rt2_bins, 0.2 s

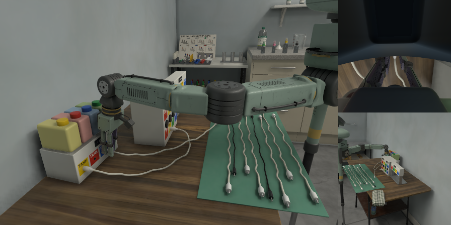R 916 -116 804, 16 -8 -98, -44 -90 1, 26. Base. Camera 759 629 1229, -8 -92 -37, -99 10 -4

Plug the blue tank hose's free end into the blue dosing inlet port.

0 123 131 142 127 126 125 200 128 128 128
